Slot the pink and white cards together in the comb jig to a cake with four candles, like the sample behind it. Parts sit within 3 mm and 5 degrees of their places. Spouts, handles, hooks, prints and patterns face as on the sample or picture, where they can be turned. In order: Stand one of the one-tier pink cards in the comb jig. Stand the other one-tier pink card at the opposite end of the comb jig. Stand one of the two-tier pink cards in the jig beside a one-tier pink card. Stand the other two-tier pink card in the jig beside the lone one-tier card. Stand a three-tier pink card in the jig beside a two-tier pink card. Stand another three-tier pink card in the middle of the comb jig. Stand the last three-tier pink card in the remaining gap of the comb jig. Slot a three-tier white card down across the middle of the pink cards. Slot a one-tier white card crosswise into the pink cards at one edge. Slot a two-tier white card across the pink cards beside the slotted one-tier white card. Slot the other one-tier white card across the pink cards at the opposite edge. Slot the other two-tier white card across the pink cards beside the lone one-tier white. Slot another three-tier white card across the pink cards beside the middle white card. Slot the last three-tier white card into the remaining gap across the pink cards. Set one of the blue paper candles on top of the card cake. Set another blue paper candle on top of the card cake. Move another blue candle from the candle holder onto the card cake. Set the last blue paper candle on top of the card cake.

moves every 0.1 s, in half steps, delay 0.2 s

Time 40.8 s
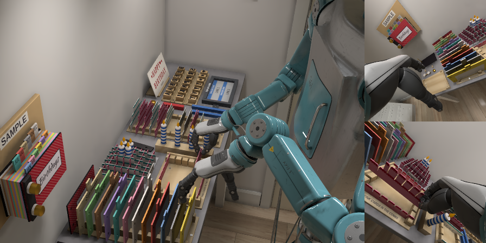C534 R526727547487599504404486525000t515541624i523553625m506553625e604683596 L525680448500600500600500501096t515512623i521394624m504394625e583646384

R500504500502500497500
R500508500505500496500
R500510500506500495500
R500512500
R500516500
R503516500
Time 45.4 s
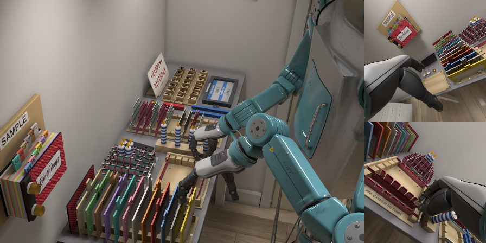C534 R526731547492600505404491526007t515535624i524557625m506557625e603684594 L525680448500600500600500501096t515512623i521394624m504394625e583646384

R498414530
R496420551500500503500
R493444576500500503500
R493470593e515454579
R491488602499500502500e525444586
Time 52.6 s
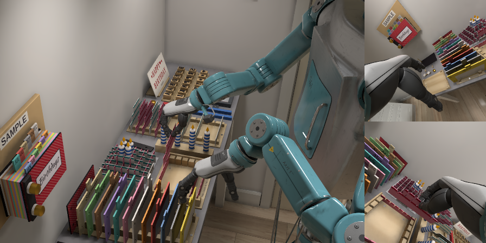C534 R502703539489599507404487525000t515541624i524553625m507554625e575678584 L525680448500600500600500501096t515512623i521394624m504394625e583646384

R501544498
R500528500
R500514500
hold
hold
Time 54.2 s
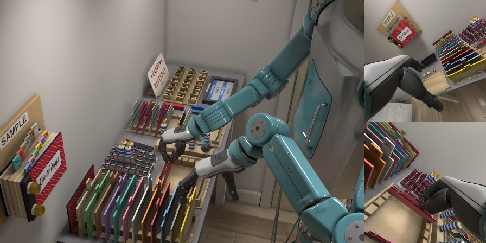C534 R501726536488599506404486525000t515541624i524553625m507554625e580681581 L525680448500600500600500501096t515512623i521394624m504394625e583646384

R500504497501502498500
R499508494
R498508496
R500510500
R502510501499500502500
R502510501
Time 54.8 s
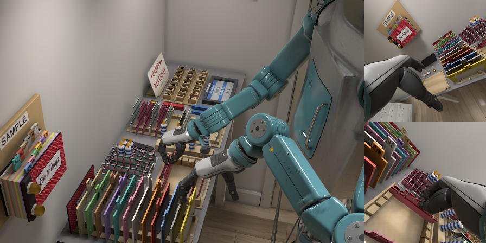C534 R501727535488599507404487526000t515541624i524553625m507554625e580681580 L525680448500600500600500501096t515512623i521394624m504394625e583646384

R500510503497500500500
R500510503
R500510503497500500500
R500510503496500502500
R500510503
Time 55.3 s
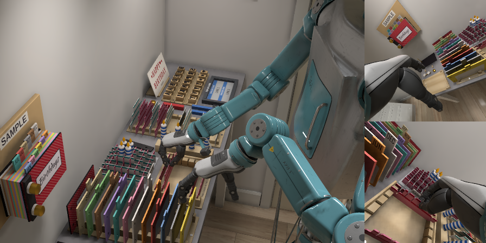C534 R501730535488599505404487526000t515541624i524553625m507554625e581681580 L525680448500600500600500501096t515512623i521394624m504394625e583646384

R500508503
hold
hold
hold
Rt501504499i499498499m499498499
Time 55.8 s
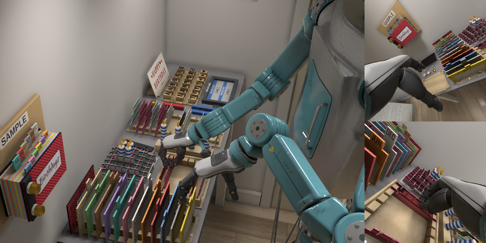C534 R501732536487599504405487527000t515541624i524553625m507554625e582682581 L525680448500600500600500501096t515512623i521394624m504394625e583646384

Rt500499500i500499500m500499500
Ri500501500m500501500
Rt500499500i500502500m500502500
Rt500498500i500503500m500503500
hold
Ri500502500
Rt500499500i500502500m500501500
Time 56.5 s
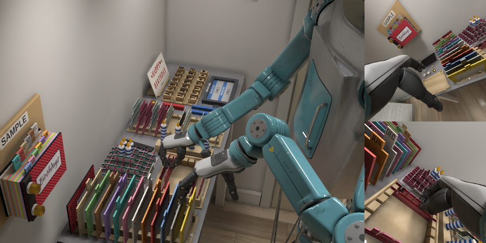C534 R501732536487599504405487527002t515539624i524555625m506556625e582682581 L525680448500600500600500501096t515512623i521394624m504394625e583646384

Rt500499500m500501500
Rt500498500
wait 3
R500490500
R500478500e493496510
R499458502e490492515
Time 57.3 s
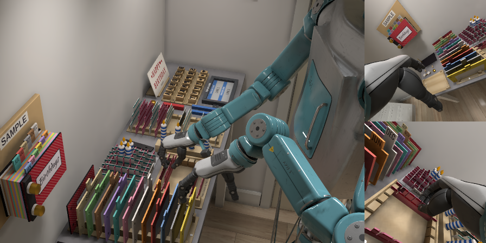C534 R501732536487599504405487527008t514535624i524558625m507558625e582682581 L525680448500600500600500501096t515512623i521394624m504394625e583646384

R499442504
R496424517
R496416534498498499500
R492428563
R488450590e503474571
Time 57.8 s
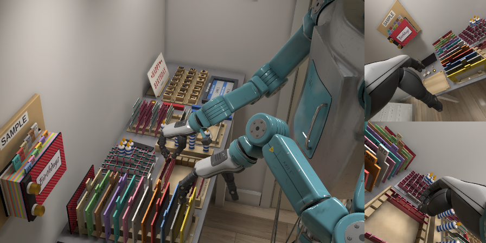C534 R501722536487599503405486527008t514535624i524558625m507558625e580680584 L525680448500600500600500501096t515512623i521394624m504394625e583646384

R486474606e512470580
R484492612e520470578
R486500613e527468573
R486502613502500501500e527464569
R486502613502498501500
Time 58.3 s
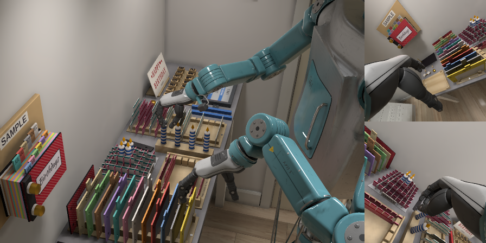C534 R498708560487599502404487526008t514535624i524558625m507558625e582673602 L525680448500600500600500501096t515512623i521394624m504394625e583646384

R485504614
R485506614
R486512613
R487522604500500500500
R488532592
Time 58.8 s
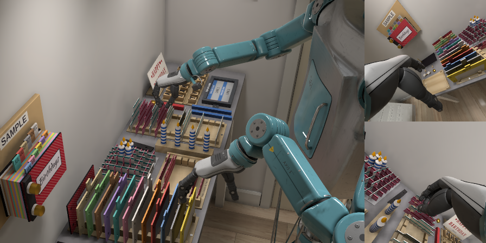C534 R494709590487599503404487525008t514535624i524558625m507558625e588663618 L525680448500600500600500501096t515512623i521394624m504394625e583646384

R492544566
R496550537
R498542513
R499528504
R500514500
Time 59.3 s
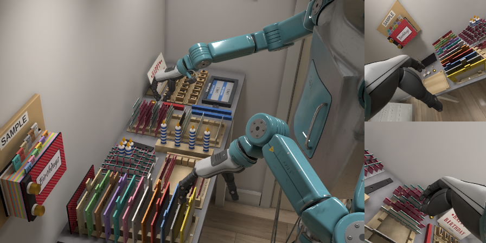C534 R492718611487599503404487525008t514535624i524558625m507558625e591660622 L525680448500600500600500501096t515512623i521394624m504394625e583646384

hold
hold
R502504501
R502510501
R502516501
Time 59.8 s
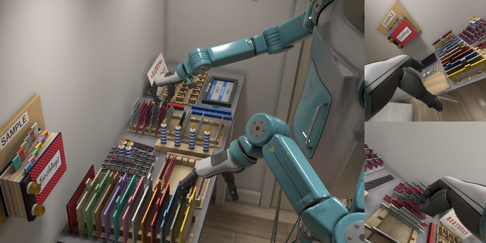C534 R492722611487599503404487525008t514535624i524558625m507558625e591662621 L525680448500600500600500501096t515512623i521394624m504394625e583646384

R500518500
R500516500
R500512500
hold
hold
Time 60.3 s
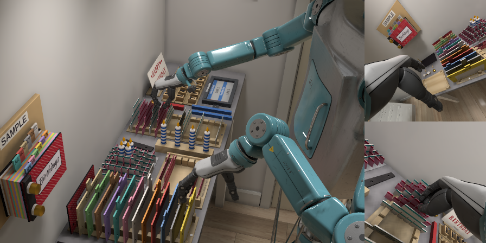C534 R492726611487599503404487525008t514535624i524558625m507558625e591663620 L525680448500600500600500501096t515512623i521394624m504394625e583646384

hold
Rt501504500i500496500m500496500
hold
Rt500504500i500495500m500496500
R500502500t500503500i500495500m500495500
Rt500501500i500497500m500498500
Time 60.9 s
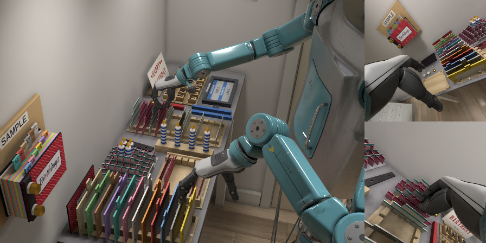C534 R492726611487599503404487525002t515538624i524555625m507555625e590663619 L525680448500600500600500501096t515512623i521394624m504394625e583646384

Rt501503499i499499499
Rt501508497i498498498m499499498
Rt501510496m499497498
Rt501508497i499497499
Ri499496499m500496498
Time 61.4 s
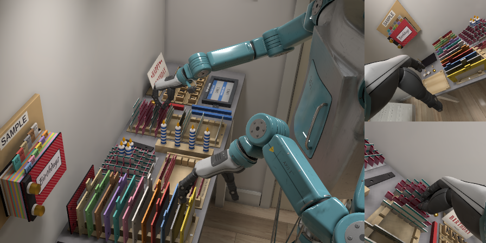C534 R492726611487599503404486525000t515539624i524553625m506553625e590663619 L525680448500600500600500501096t515512623i521394624m504394625e583646384

R500498500
R500494500
R500486500
R500476500
R500470500
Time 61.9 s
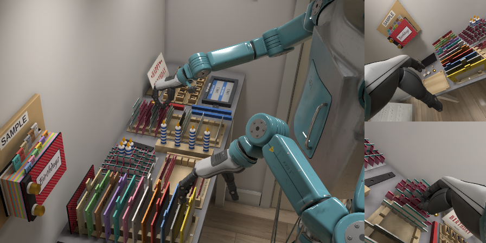C534 R492726611487599503404487525000t515540623i523553625m506553625e591663620 L525680448500600500600500501096t515512623i521394624m504394625e583646384

R500474500
R500482500
hold
hold
R500500500
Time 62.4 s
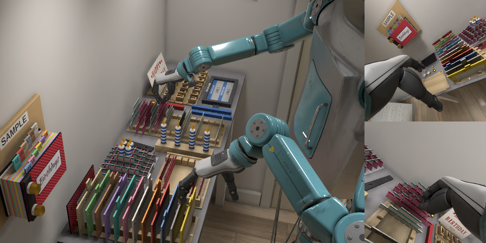C534 R492720612487599503404487525000t515540623i523553625m506553625e591661622 L525680448500600500600500501096t515512623i521394624m504394625e583646384

Re498496503
hold
hold
hold
R500490500502500501500
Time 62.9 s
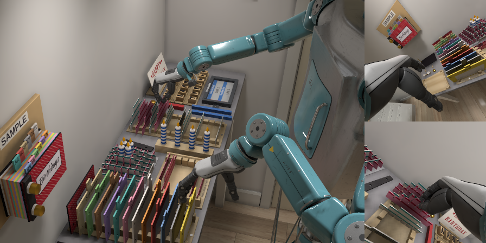C534 R492720611487599503404487525000t515540623i523553625m506553625e591660622 L525680448500600500600500501096t515512623i521394624m504394625e583646384

R500478500
R500462500
R500446497499500502500
R501428491498498503500t500507498
R503416482498498503500
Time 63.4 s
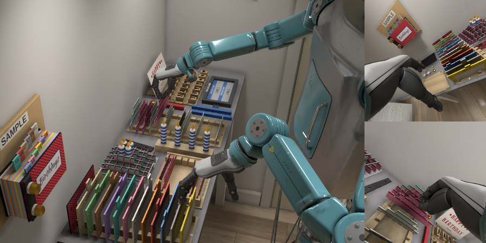C534 R492714611486599504404486525000t515540623i523553625m506553625e591659624 L525680448500600500600500501096t515512623i521394624m504394625e583646384

R507412463
R512420442
R515448420e481502492
R516476401
R518492392503498500500
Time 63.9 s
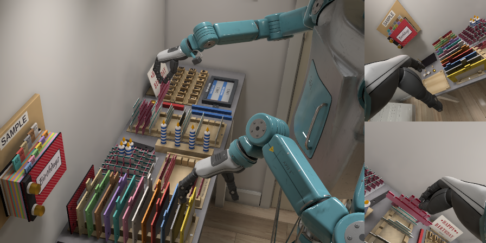C534 R493695604484599502404484524000t515540624i523553625m506553625e591653628 L525680448500600500600500501096t515512623i521394624m504394625e583646384

R521498392
R519500393
R519502393
R518502392501500498500
R519502391e459532429
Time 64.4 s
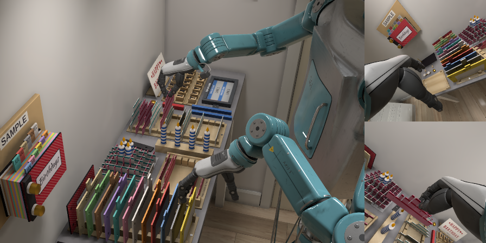C534 R499691574484599504404484523000t515540624i523553625m506553625e583662617 L525680448500600500600500501096t515512623i521394624m504394625e583646384

R519500391503500500500e459528427
R519504393e465528421
R518524402e479528423
R515546413e493526434
R511568439e508524454
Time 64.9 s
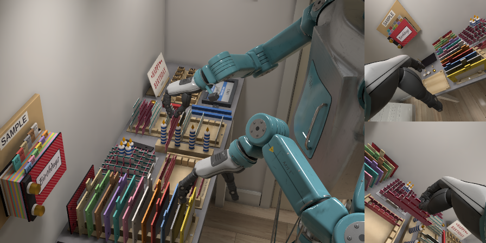C534 R504692545485599505404484523000t515540624i523553625m506553625e573671598 L525680448500600500600500501096t515512623i521394624m504394625e583646384

R508580464e519522474
R505576486500500500500e523516489
R501562496e518512496
R500544500
R500526500
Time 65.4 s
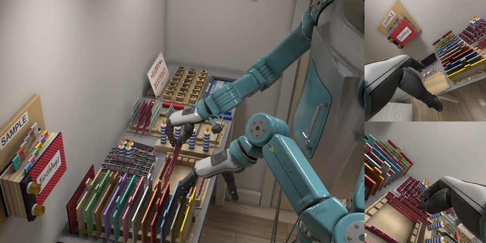C534 R506710534485599506404484523000t515540624i523553625m506553625e575677587 L525680448500600500600500501096t515512623i521394624m504394625e583646384

R500512500
hold
hold
hold
R500504503498500499500
R500510503498500496500
